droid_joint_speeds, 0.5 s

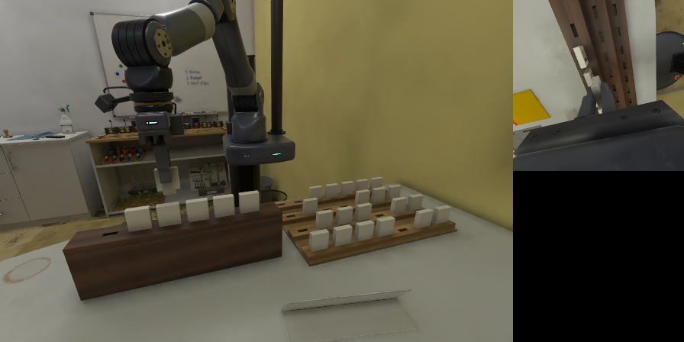R joints 26 52 59 0 69 -121, 574 -247 213, -1 0 -100, -100 -9 1, 12. Torso joints 534. Base. Camera 1018 -149 359, -93 17 -32, 19 98 -3

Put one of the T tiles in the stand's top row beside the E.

[0.23, 0.43, -0.86, 0.00, 0.43, -0.23, 1.00, 0.000, 0.000, 0.000, 0.000]
